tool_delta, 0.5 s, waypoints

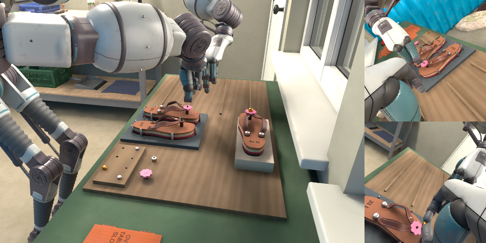R 28 364 838, 0 100 0, 26 0 97, 0, tips 24 44 133, 27 69 136, 9 56 79. L 103 362 979, 1 100 -1, 35 1 93, 47, tips 21 -12 154, 21 -104 155, 9 -54 93. Base. Camera 464, 0 47 88, 100 0 0

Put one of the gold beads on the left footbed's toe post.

R505502511t501506497i501494497m500500500 L500500500500500500501t500500500i501500500m500500500 B500500500
